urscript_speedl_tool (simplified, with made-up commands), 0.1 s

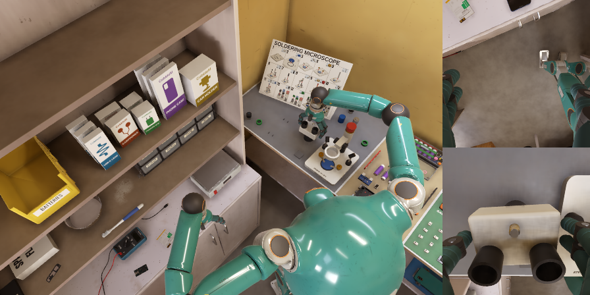R 324 1264 908, -1 100 -1, 74 0 -68, 105, tips 0 -61 145, 12 60 146, -12 61 146. L -168 1146 387, 0 100 0, 94 0 33, 126, tips 0 75 145, 12 -74 147, -12 -74 147. Base. Camera 1350, -8 84 54, 100 9 0

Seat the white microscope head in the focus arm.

right: speedl(in_tool([0.000, 0.000, 0.000, 0.00, 0.00, 0.00]), a=5)
right: rq_move(59)
right: set_thumb([0.000, 0.072, 0.001])
right: set_index([0.000, -0.057, 0.003])
right: set_middle([0.000, -0.046, 0.005])
left: speedl(in_tool([0.000, 0.000, 0.000, 0.00, 0.00, 0.00]), a=5)
left: rq_move(0)
left: set_thumb([0.000, 0.000, 0.000])
left: set_index([0.000, 0.000, 0.000])
left: set_middle([0.000, 0.000, 0.000])
set_base([0.000, 0.000, 0.00])
